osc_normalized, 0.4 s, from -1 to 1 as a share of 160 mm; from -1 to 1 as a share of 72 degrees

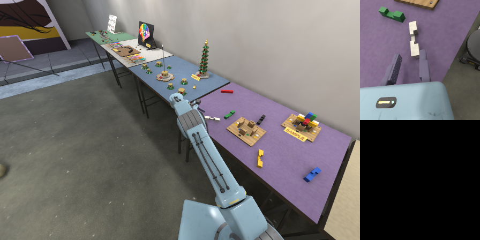R 658 180 42, -4 -90 -44, -100 4 0, 40. Camera 20 201 617, 69 14 -71, 20 -98 0

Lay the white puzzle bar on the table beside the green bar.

[0.016, -0.074, -0.115, 0.000, 0.000, 0.000, -0.11]
